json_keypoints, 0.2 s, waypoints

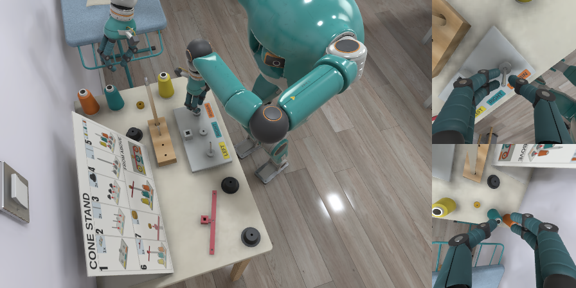R 593 -180 251, 37 4 -93, 93 5 37, 22, tips 0 -20 145, 12 19 146, -12 19 147. L 419 -29 73, 6 0 -100, -93 -37 -5, 13, tips 0 16 146, 12 -14 147, -12 -14 147. Base. Camera 784 523 964, -31 -38 -87, -79 61 2
{"right": {"points": [548.8, -185.7, 362.2, 573.5, -181.5, 243.0, 612.7, -179.3, 258.6], "thumb": [0.0, -20.3, 145.3], "index": [11.5, 18.8, 146.4], "middle": [-11.5, 19.2, 147.0]}, "left": {"points": [411.7, -28.5, 193.2, 403.4, -34.9, 72.5, 434.2, -22.7, 74.3], "thumb": [0.0, 15.8, 145.7], "index": [11.5, -14.4, 146.7], "middle": [-11.5, -14.4, 146.8]}, "base": [0.0, 0.0, 0.000]}

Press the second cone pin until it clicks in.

{"right": {"points": [548.6, -185.8, 362.1, 573.2, -181.5, 242.8, 612.7, -179.3, 258.6], "thumb": [0.0, -20.4, 145.3], "index": [11.5, 19.0, 146.9], "middle": [-11.5, 19.3, 146.9]}, "left": {"points": [412.0, -28.3, 191.2, 403.6, -35.3, 70.6, 434.2, -23.1, 72.2], "thumb": [0.0, 16.4, 146.3], "index": [11.5, -15.0, 146.9], "middle": [-11.5, -14.2, 146.0]}, "base": [0.1, 0.0, 0.000]}
